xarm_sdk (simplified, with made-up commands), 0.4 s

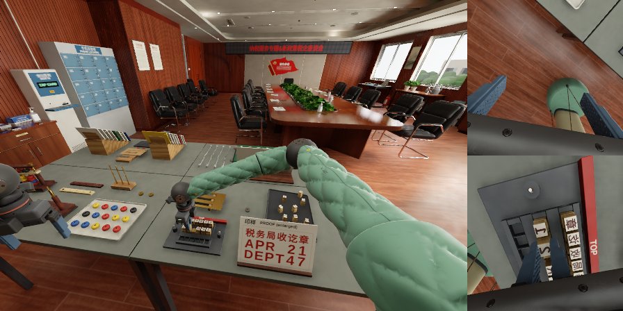R 709 36 66, 0 0 -100, 91 -41 0, 15. L 594 432 293, 0 0 -100, 0 -100 0, 110. Camera 151 -21 736, 84 -25 -48, -28 -96 1
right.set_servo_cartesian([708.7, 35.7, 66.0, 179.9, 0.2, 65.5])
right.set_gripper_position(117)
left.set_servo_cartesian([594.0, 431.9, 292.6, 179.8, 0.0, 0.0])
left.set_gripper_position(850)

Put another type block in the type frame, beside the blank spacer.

right.set_servo_cartesian([708.7, 35.6, 51.7, 179.8, 0.0, 65.5])
right.set_gripper_position(194)
left.set_servo_cartesian([593.8, 431.9, 292.7, 179.7, 0.0, 0.0])
